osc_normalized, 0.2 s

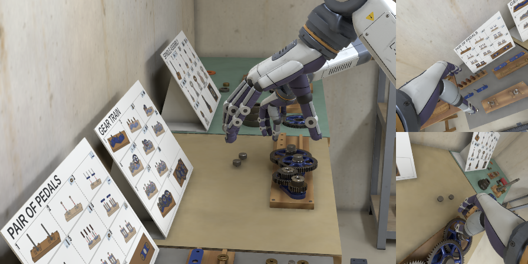R 465 -509 114, 0 0 -100, 47 -88 0, 29, tips 15 25 124, 24 69 125, 6 69 125, -10 40 66, -22 39 60. L 440 337 418, 0 0 -100, -100 0 0, 96, tips 15 12 123, 21 -106 124, 4 -106 125, -13 -107 122, -28 -104 102. Base. Camera 422 1222 727, 13 -93 -33, -99 -14 -2

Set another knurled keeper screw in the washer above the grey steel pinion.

[0.191, -0.194, -0.011, 0.003, 0.010, 0.163, 0.38, 0.000, 0.000, 0.000, 0.000, 0.000, 0.000, 0.000, 0.000, 0.000, 0.000, 0.000, 0.000, 0.000, 0.000, 0.000, 0.000, 0.000, 0.000, 0.000, 0.000, 0.000, -1.00, 0.000, 0.000, 0.000, 0.000, 0.000, 0.000, 0.000, 0.000, 0.000, 0.000, 0.000, 0.000, 0.000, 0.000, 0.000, 0.000, 0.000, 0.000]
